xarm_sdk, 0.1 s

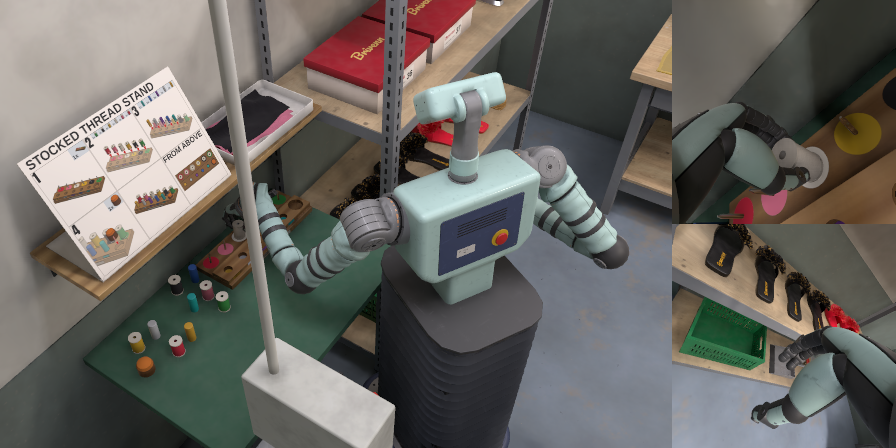R 224 -299 9, 0 0 -100, 100 1 0, 55, tips 13 5 105, 18 73 105, 3 73 106. L 537 419 64, 0 0 -100, -82 -57 0, 27, tips 14 -19 104, 17 -59 105, 3 -59 106. Base. Camera -938 770 1544, 64 -30 -71, -44 -90 -2
right.set_servo_cartesian([223.6, -299.2, 9.3, -180.0, 0.0, 90.4])
right.set_gripper_position(584)
right.move_thumb(12.8, 5.3, 104.7)
right.move_index(17.8, 73.3, 105.4)
right.move_middle(3.4, 73.3, 105.6)
left.set_servo_cartesian([537.0, 419.1, 63.6, 179.9, -0.2, -55.1])
left.set_gripper_position(289)
left.move_thumb(14.3, -18.7, 104.3)
left.move_index(17.2, -58.7, 105.3)
left.move_middle(3.2, -58.6, 105.6)
base.move(0.0, 0.0, 0.0)

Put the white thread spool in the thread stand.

right.set_servo_cartesian([223.3, -299.5, 9.1, -180.0, -0.1, 90.4])
right.set_gripper_position(588)
right.move_thumb(12.9, 5.1, 104.6)
right.move_index(17.8, 74.0, 105.4)
right.move_middle(3.4, 73.5, 105.6)
left.set_servo_cartesian([536.5, 418.1, 64.3, 179.9, -0.3, -55.1])
left.set_gripper_position(130)
left.move_thumb(14.3, -33.7, 100.3)
left.move_index(16.9, -46.1, 102.1)
left.move_middle(3.6, -49.7, 103.2)
base.move(0.1, -0.2, 0.0)
